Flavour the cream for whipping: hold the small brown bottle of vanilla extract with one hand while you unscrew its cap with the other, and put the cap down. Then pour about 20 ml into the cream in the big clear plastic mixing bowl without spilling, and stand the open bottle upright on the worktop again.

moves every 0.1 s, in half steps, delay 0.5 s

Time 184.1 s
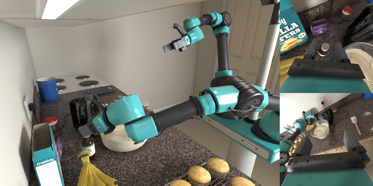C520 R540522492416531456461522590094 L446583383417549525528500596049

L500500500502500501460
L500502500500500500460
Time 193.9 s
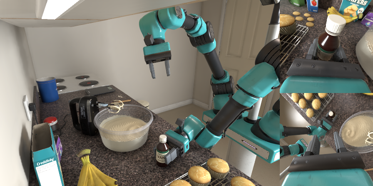C520 R518538396514589457402519508043 L514606371426521436435500576044

L508438507497500501500
L513430511493500502500
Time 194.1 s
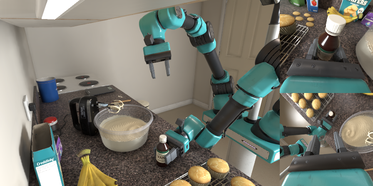C520 R518538397514589457402519508043 L514606371426521436435500576044

R501504498 L518430515485502499500
R502512494 L521434520477504494500
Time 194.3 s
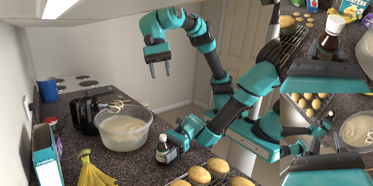C520 R518538397514589457402519508043 L514604371426521436435500576044

R503520491 L520444517468504489500
R505528487 L514452513463504485500
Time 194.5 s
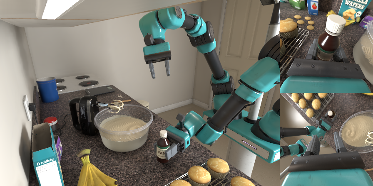C520 R518538397514589457402519508043 L514600371426521436435500576044

R506536483 L511462510463504485500
R505540479 L510468508467504487500
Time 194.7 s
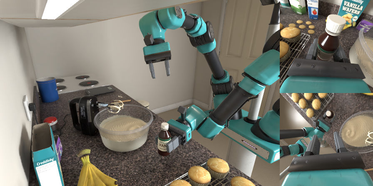C520 R518538397514589457402519508043 L516592372426519436435501576044

R505540480 L508478507476502490500
R505534485 L505486504485500495500
